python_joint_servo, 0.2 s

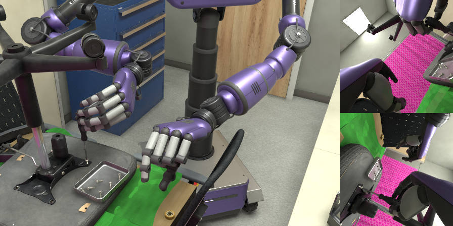R joints -1 59 -39 135 -39 -97 16, 539 -651 917, 19 -95 -27, 98 18 5, 26, tips 26 55 218, 37 107 219, 7 108 219, -21 102 213, -48 106 191. L joints 59 -15 -93 49 119 19 -68, 811 -475 846, 55 -51 -66, -27 64 -72, 45, tips 27 -33 218, 27 -131 220, 11 -76 130, -17 -70 116, -37 -68 104. Torso joints 507. Camera 1647 -705 1605, -81 26 -52, 29 96 2
right.servo_j([-0.009, 1.033, -0.673, 2.348, -0.687, -1.688, 0.283])
right.gripper.move(0.026)
right.move_thumb(0.026, 0.055, 0.218)
right.move_index(0.037, 0.107, 0.219)
right.move_middle(0.007, 0.108, 0.219)
right.move_ring(-0.021, 0.102, 0.213)
right.move_little(-0.048, 0.106, 0.191)
left.servo_j([1.030, -0.267, -1.618, 0.851, 2.083, 0.332, -1.189])
left.gripper.move(0.045)
left.move_thumb(0.027, -0.033, 0.218)
left.move_index(0.027, -0.131, 0.220)
left.move_middle(0.011, -0.076, 0.130)
left.move_ring(-0.017, -0.070, 0.116)
left.move_little(-0.037, -0.068, 0.104)
torso.move(0.507)

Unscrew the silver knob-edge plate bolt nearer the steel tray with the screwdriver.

right.servo_j([-0.010, 1.035, -0.672, 2.348, -0.683, -1.687, 0.283])
right.gripper.move(0.011)
right.move_thumb(0.030, 0.082, 0.210)
right.move_index(0.036, 0.087, 0.212)
right.move_middle(0.007, 0.099, 0.215)
left.servo_j([1.030, -0.267, -1.618, 0.850, 2.082, 0.332, -1.188])
left.move_index(0.026, -0.131, 0.220)
left.move_middle(0.011, -0.076, 0.129)
left.move_ring(-0.018, -0.071, 0.115)
